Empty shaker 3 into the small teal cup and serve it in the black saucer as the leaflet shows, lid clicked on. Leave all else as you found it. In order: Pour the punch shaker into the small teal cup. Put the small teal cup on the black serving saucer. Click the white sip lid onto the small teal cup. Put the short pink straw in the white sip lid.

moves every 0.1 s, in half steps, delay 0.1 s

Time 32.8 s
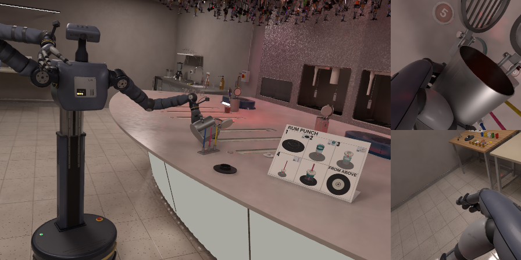C513 R355524596578556472462506408096t515488623i521606624m504606625r487607622l472604602e247499628 L524614757530547417485417447078t517506623i521413625m504412626r488411622l472413609e428592797

hold
hold
hold
L496494500
hold
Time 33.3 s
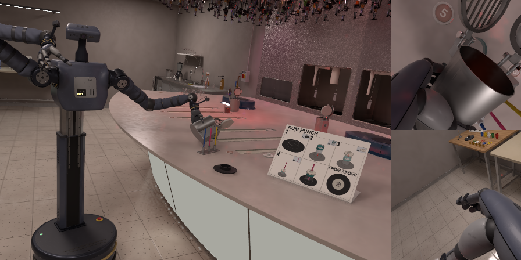C513 R355524596578556472462506408096t515488623i521606624m504606625r487607622l472604602e247499628 L524615757530548417485417447078t517506623i521413625m504412626r488411622l472413609e428592797

hold
Lt495474501m500514498r501506500l502504501
hold
L497496499500502500500
L499496498500504506500
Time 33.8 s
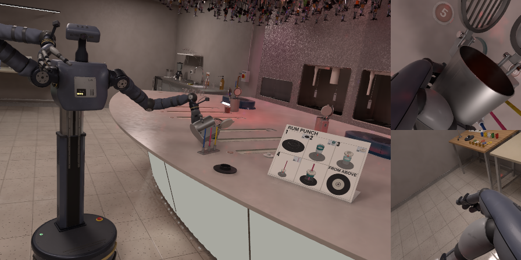C513 R355524596578556472462506408096t515488623i521606624m504606625r487607622l472604602e247499628 L523615757530548417485417447079t517506623i521413625m504412626r488410622l473413610e428592797

L501494497501504513500
L502494499500506517500
L502496499500506517500
L499496498499506515500t500466501i499533494m500521496r500505500l500501500
L499492498499504513500t500457502i499534494m500523496
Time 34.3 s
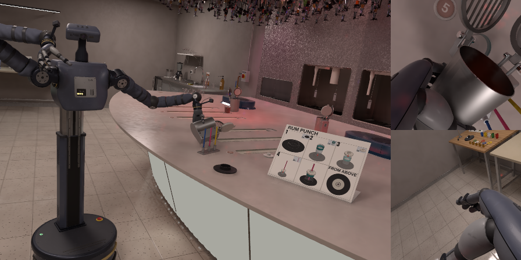C513 R355524596578556472462506408096t515488623i521606624m504606625r487607622l472604602e247499628 L524615756519551416495415447079t517506623i521413625m504412626r488410622l473413610e434587796

L498488501499502509500
L496486501500502506500
L496488501500502504500
L496488500498500505500
L496490500498500505500
